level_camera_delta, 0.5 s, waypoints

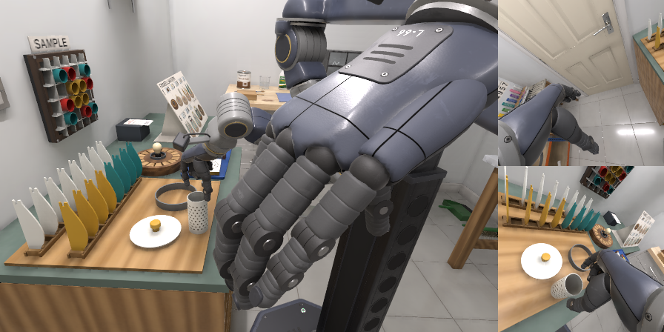R -111 353 575, 0 100 0, -70 0 72, 47, tips 15 4 125, 15 89 125, 6 44 74, -10 40 66, -21 40 59. L 51 127 148, 0 100 0, 94 0 35, 96, tips 15 12 123, 21 -106 124, 4 -106 125, -13 -107 122, -28 -104 102. Base. Camera 485, 2 44 90, 100 -5 0

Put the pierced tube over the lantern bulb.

R502520502501499499493t500504500i500494501m500500500r500500500l500500500 L500500500 B500500500
